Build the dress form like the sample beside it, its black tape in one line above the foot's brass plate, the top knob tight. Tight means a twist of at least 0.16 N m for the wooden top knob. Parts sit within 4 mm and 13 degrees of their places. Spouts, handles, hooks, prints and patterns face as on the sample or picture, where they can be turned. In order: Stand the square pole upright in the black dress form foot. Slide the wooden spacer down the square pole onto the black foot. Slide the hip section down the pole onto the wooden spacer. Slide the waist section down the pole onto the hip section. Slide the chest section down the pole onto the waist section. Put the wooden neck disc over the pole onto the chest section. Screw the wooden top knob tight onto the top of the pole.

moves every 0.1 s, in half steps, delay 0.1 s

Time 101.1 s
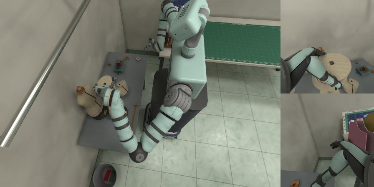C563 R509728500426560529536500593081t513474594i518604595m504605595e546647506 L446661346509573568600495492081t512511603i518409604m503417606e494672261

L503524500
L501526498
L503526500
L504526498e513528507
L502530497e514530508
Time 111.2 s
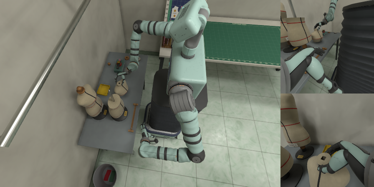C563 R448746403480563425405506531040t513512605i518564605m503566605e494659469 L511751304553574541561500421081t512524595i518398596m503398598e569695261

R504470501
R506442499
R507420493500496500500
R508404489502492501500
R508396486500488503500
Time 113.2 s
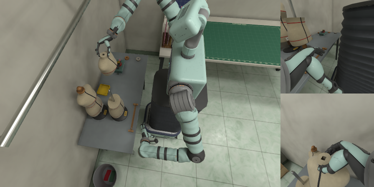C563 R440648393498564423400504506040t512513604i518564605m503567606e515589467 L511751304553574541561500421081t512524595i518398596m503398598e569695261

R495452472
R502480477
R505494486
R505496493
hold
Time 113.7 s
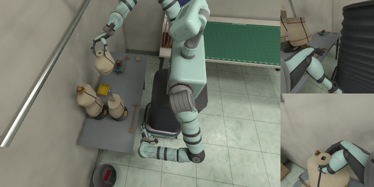C563 R439640387499564423400505505040t512513604i518564605m503567606e517583461 L511751304553574541561500421081t512524595i518398596m503398598e569695261

R503496502
hold
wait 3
R505496503
hold
hold
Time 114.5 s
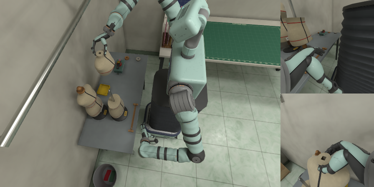C563 R439640387499564423400505505040t512513604i518564605m503567606e517583460 L511751304553574541561500421081t512524595i518398596m503398598e569695261

hold
R509494477
R514494449
R518496430
R521496419500502500500
R520494416
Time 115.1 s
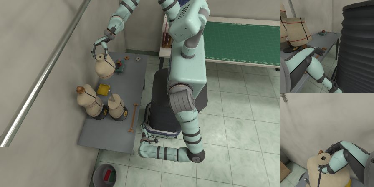C563 R441640377499564423400505505040t512513604i518564605m503567606e516580452 L511751304553574541561500421081t512524595i518398596m503398598e569695261

R520494421
R520496428501500498500
R517496438
R514494453
R512496467
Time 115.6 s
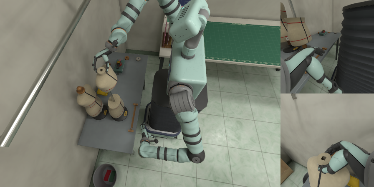C563 R446640355499565424400505506040t512513604i518564605m503567606e517575431 L511751304553574541561500421081t512524595i518398596m503398598e569695261

R508504479
R504514491
R504520498
R503524502
R502524504
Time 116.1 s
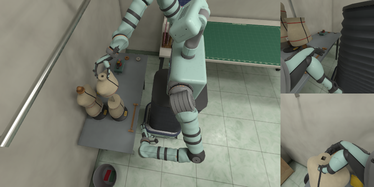C563 R447643349499565424400505506040t512513604i518564605m503567606e516576425 L511751304553574541561500421081t512524595i518398596m503398598e569695261

R503524502
R503524502t504527493m501489497
R503526502
R502540501
R500558503
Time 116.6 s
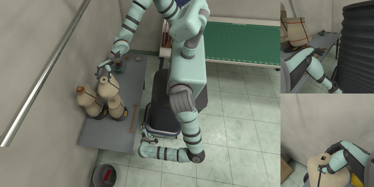C563 R447651349499565424400505506040t512512604i518564605m504566605e512579424 L511751304553574541561500421081t512524595i518398596m503398598e569695261

R500578503
R499590502
R499588502
R500580503
R502560501
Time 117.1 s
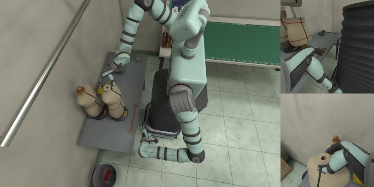C563 R446673349499565424400505506040t513512604i518564605m504566605e500591420 L511751304553574541561500421081t512524595i518398596m503398598e569695261

R503540502500502500500
R503526502
R503518502
R503508502
hold
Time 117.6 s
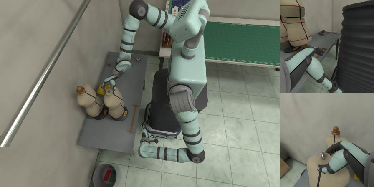C563 R446686349498565424400505507040t513512604i518564605m504566605e495599417 L511751304553574541561500421081t512524595i518398596m503398598e569695261

hold
R502498501t501514498i499490498m500495499
Rt501500500i500499500m500499500
Rt500499500i500501500m500501500
Rt500499500i500502500m500502500
Rt500499500i500503500m500503500
Rt500498500i500503500m500503500
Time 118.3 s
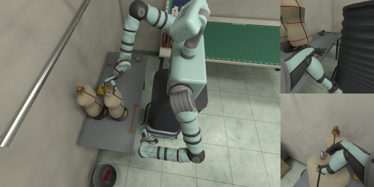C563 R446686349498565424400505507045t514509604i518566605m504568605e495599417 L511751304553574541561500421081t512524595i518398596m503398598e569695261

Rt500493500i500508500m500508500
Rt499489500i500512500m500512500
Ri500511500
Rm499505500
hold
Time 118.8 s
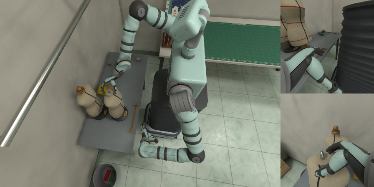C563 R446686349498565424400505507068t513499605i518579606m504580606e495599417 L511751304553574541561500421081t512524595i518398596m503398598e569695261

hold
R503488512
R502472531
R503460547
R505454555
R500464566
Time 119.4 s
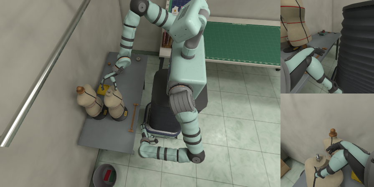C563 R446681355498565424400505507070t512498604i518580606m503581606e496595423 L511751304553574541561500421081t512524595i518398596m503398598e569695261

R489488581
R482514590
R476534596502500501500
R474546595
R477550591503500500500
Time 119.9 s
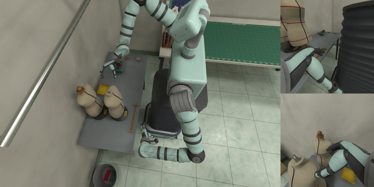C563 R442681377498565424400505507070t512498604i518580606m503581606e497597445 L511751304553574541561500421081t512524595i518398596m503398598e569695261

R479552591503502500500
R480554589503502500500
R480556589504502501500
R480556589
R483558589503502500500
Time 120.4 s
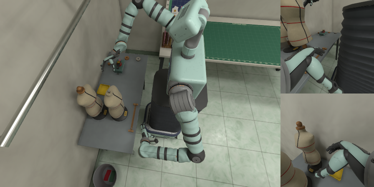C563 R435697402497567426400505508070t512498604i518580606m503581606e496614466 L511751304553574541561500421081t512524595i518398596m503398598e569695261

R486558588506502499500e526582570
R489550581507502500500e531576559
R495538565506502502500e529562545
R498530550504502501500e534560539
R501534547504502501500e548596549
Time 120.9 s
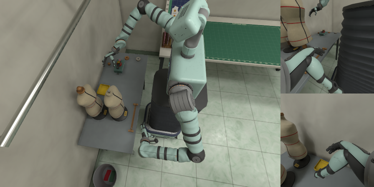C563 R431712424496571429401505510070t512498604i518580606m503581606e503634484 L511751305553575541561500421081t512524595i518398596m503398598e569695261

R501538567509504501500e560592547
R508546589514506500500e550564533
R515546592516508499500
R521548591516508499500
R525546589520508500500
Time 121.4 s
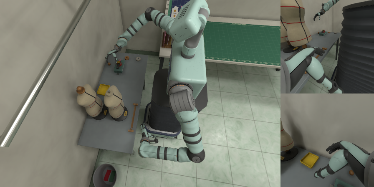C563 R432724445494578437401504515070t512498604i518580606m503581606e516653494 L511751305553575541561500421081t512524595i518398596m503398598e569695261

R529546590521510498500
R530544588522510496500
R532544589524510497500
R533544588525510496500
R535546589525510496500
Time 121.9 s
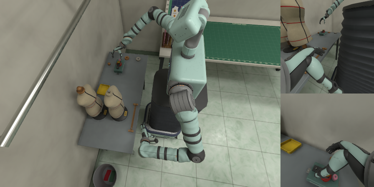C563 R440738470491589455403502524070t512498604i518580606m503581606e522653498 L511751304553574541561500421081t512524595i518398596m503398598e569695261

R535548589525510496500
R536550584523510495500
R535554582523510495500
R535558579522510493500
R533560568515508496500
